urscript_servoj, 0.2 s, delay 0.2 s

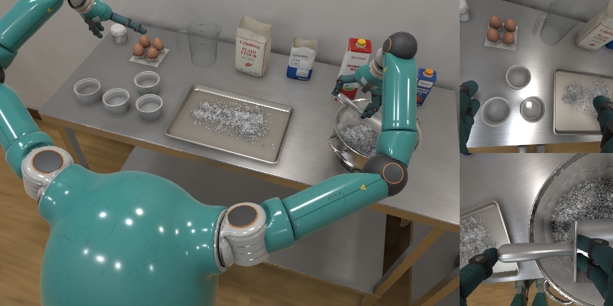R joints 97 79 -42 68 -82 106 -58, 568 -403 1114, 18 24 -96, -23 -93 -27, 83, tips 0 -51 145, 12 49 147, -12 49 147. L joints 105 86 -42 99 -83 91 -44, 545 292 1204, 53 -20 -82, 0 -97 24, 126, tips 0 75 145, 12 -74 147, -12 -74 147. Torso joints 430. Camera -303 -300 1866, 60 17 -78, 30 -95 2
servoj([1.6943, 1.3771, -0.7294, 1.1817, -1.4313, 1.8473, -1.0118]) # right
rq_move(87) # right
set_thumb([0.000, -0.051, 0.145]) # right
set_index([0.012, 0.049, 0.147]) # right
set_middle([-0.012, 0.049, 0.147]) # right
servoj([1.8313, 1.5003, -0.7347, 1.7210, -1.4485, 1.5876, -0.7598]) # left
rq_move(0) # left
set_thumb([0.000, 0.075, 0.145]) # left
set_index([0.012, -0.074, 0.147]) # left
set_middle([-0.012, -0.074, 0.147]) # left
set_torso([0.430])

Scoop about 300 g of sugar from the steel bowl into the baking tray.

servoj([1.8321, 1.3180, -0.8225, 1.2900, -1.3958, 1.8524, -0.8454]) # right
rq_move(117) # right
set_thumb([0.000, -0.012, 0.138]) # right
set_index([0.012, 0.018, 0.143]) # right
set_middle([-0.012, 0.018, 0.143]) # right
servoj([1.8333, 1.4985, -0.7350, 1.7179, -1.4495, 1.5890, -0.7609]) # left
